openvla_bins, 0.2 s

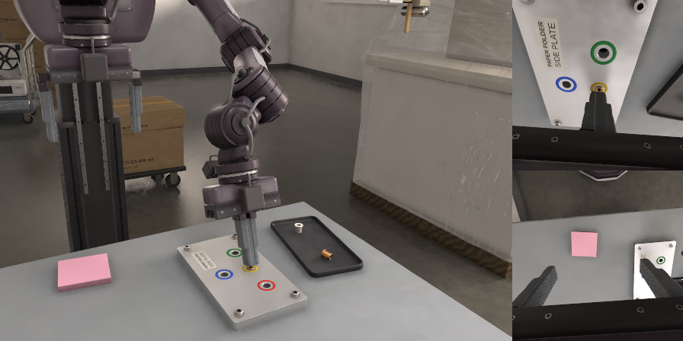R -241 -64 690, -3 93 35, 87 -15 47, 110. L -9 137 724, 14 99 5, 87 -15 47, 0. Camera 421, 3 -93 -35

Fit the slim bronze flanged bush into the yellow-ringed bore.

128 128 128 128 128 128 255 128 132 129 128 128 128 0
